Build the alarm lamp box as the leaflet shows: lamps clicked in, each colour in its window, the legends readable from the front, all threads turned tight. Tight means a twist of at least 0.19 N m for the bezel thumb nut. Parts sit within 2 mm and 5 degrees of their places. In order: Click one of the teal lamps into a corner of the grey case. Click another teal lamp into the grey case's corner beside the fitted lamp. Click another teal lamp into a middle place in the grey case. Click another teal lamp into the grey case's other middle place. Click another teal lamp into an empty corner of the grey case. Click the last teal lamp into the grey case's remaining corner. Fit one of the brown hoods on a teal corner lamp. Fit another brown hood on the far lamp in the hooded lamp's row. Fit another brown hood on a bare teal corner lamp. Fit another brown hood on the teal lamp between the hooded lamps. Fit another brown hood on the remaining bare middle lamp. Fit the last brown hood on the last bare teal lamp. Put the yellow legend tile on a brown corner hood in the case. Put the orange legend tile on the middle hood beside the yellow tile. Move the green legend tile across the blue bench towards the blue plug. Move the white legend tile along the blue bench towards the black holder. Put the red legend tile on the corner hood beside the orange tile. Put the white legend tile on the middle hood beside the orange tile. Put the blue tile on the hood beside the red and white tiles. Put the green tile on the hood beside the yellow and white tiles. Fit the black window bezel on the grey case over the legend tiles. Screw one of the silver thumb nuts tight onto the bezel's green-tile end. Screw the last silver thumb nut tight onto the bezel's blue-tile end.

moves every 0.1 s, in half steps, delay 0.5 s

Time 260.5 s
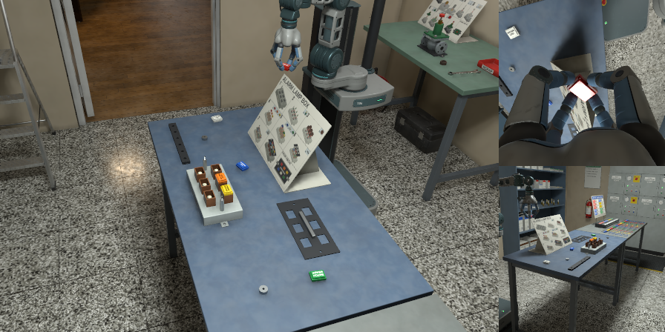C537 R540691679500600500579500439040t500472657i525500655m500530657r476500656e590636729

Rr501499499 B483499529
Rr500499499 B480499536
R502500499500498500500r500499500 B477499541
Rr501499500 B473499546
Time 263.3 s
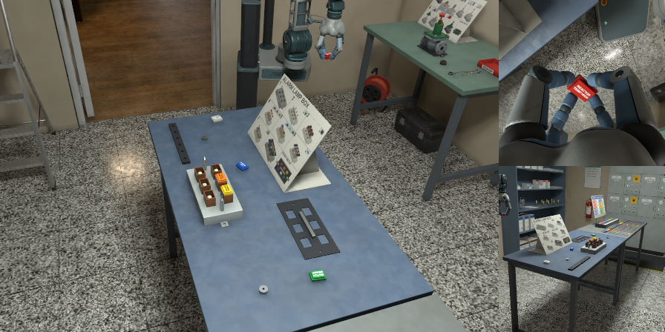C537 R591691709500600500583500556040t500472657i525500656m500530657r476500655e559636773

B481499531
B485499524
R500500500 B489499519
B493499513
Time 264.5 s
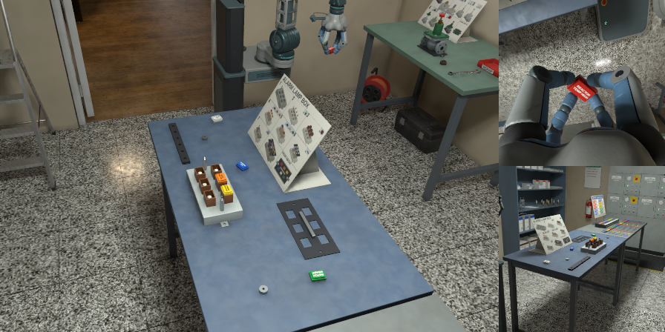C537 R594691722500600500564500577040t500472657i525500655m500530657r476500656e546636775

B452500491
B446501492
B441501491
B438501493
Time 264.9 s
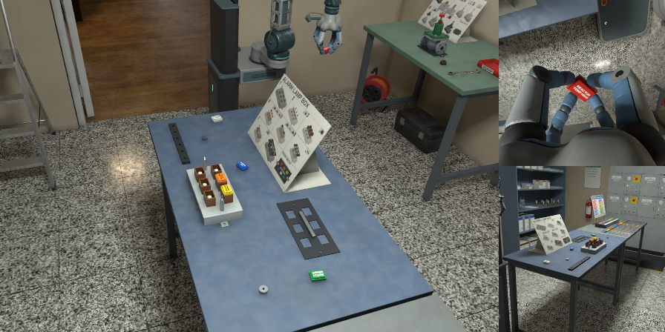C537 R585691719500600500562500578040t500472657i525500655m500530657r476500656e534636770

B435502494
B432502495
B430502498
R498500501i498499499m500493497r501499499 B430502499
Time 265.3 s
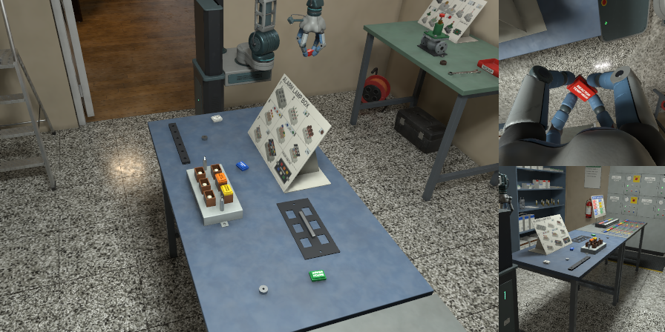C537 R563691711500600500563500578040t500472657i525500655m500530657r476500656e512636762

B430502500
B431501501
Rt500505498i499499500m500493498r501499500 B433501503
Ri499499500r501499500 B436501502
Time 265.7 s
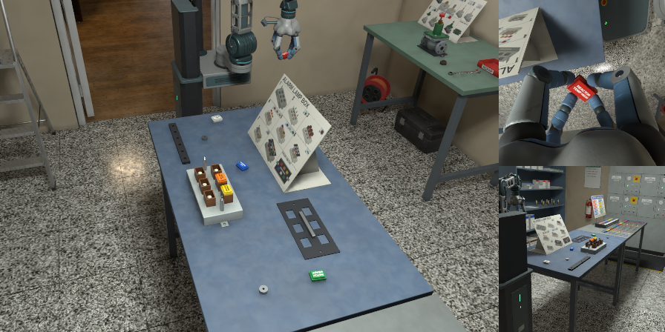C537 R534691700500600500564500577040t500472657i525500655m500530657r476500656e483636752

Ri499499500r501499500 B439501502
Ri498499499r501499500 B443501502
B448501502
B453501503
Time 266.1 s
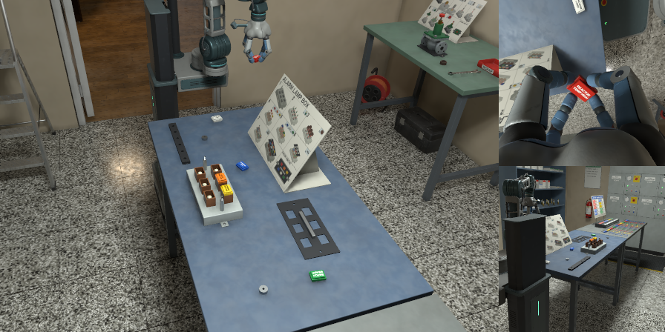C537 R505691690500600500564500577040t500472657i525500655m500530657r476500655e454636742

B459501503
B466501503
B473501502
B480501502
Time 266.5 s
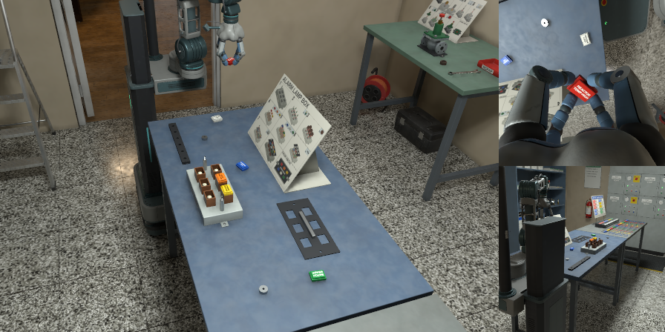C537 R479691681500600500564500577040t500472657i525500655m500531657r476500655e430636733

B487501502
B494501502
B497501503
B495501507
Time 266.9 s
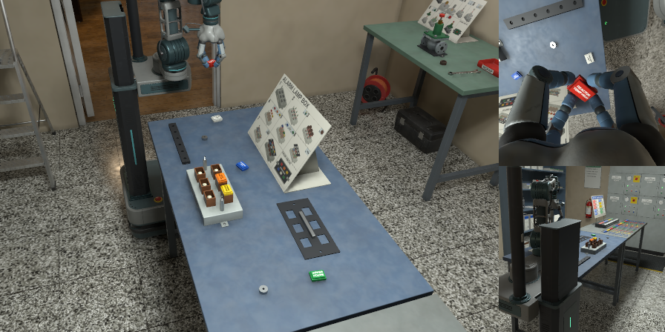C537 R463691676500600500564500577040t500472657i525500655m500531657r476500656e415636728

B490500514
B486500523
R500500500 B482500530
B477500537
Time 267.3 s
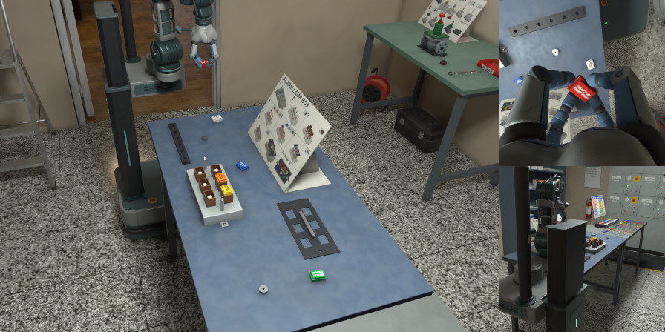C537 R459691675500600500563500578040t500472657i525500655m500531657r476500656e411636727

B473499545
R498498501i499499499r502499499 B470499553
B466498558
R501500502 B462498563
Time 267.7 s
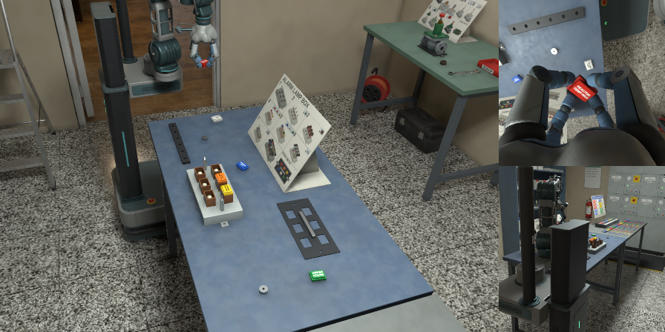C537 R459691677500600500560500580040t500472657i525500655m500531657r476500656e408636727

B459497568
B457497572
B455496575
B452496577
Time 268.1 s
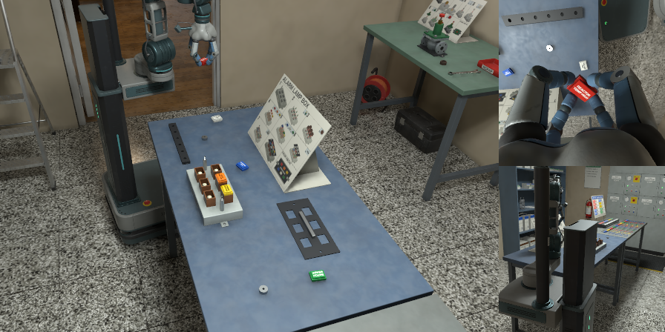C537 R458691682500600500549500587040t500472657i525500655m500531657r476500655e400636726

B450495579
B448495580
B447495581
B447495581
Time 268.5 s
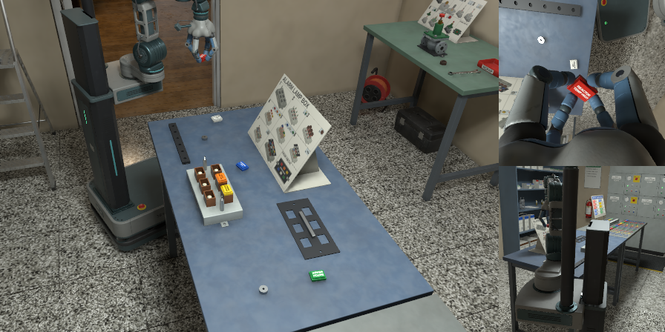C537 R455691692500600500530500595040t500472657i525500655m500531657r476500655e389636722

B446495582
B446495581
B446495580
B447495579
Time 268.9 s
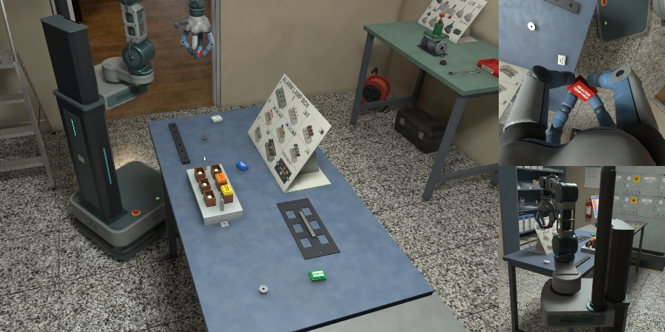C537 R449691702500600500506500600040t500472657i525500655m500531657r476500655e378636715

B448495577
B450495575
B451496572
B453496569
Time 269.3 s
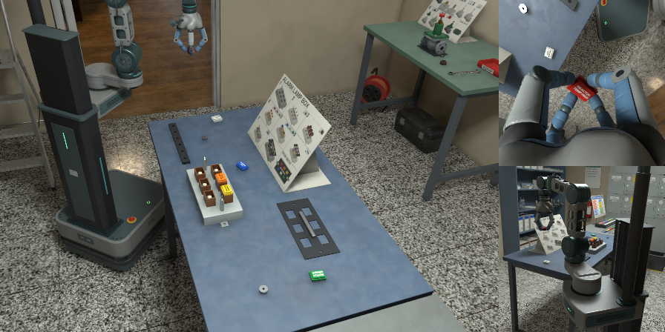C537 R440691710500600500480500598040t500472657i525500655m500531657r476500655e368636705

B455496566
B458496563
B461497557
B464497552
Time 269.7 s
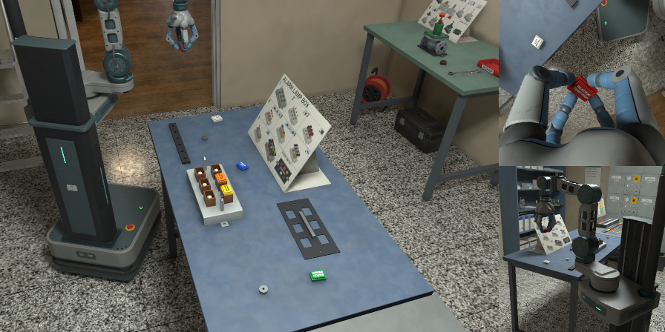C537 R430691715500600500457500590040t500472657i525500655m500531657r476500655e361636693

B467497547
B471498542
B475498534
R502500499 B479498528
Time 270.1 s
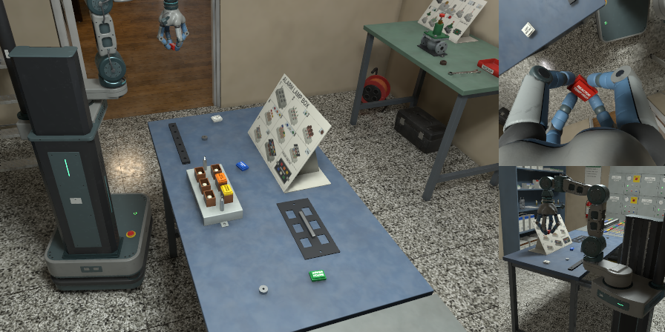C537 R420691718500600500439500579040t500472657i525500655m500531657r476500655e358636681

B483499522
B487499515
B491499511
B496499506
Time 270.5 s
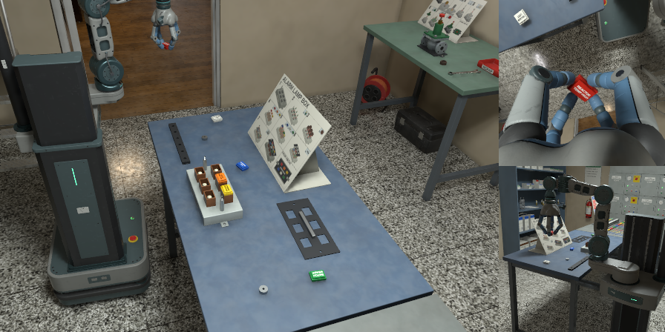C537 R413691718500600500427500569040t500472657i525500655m500531657r476500655e357636673

Ri499499500m500491497 B496499504
B487499510
B473498518
B460498520
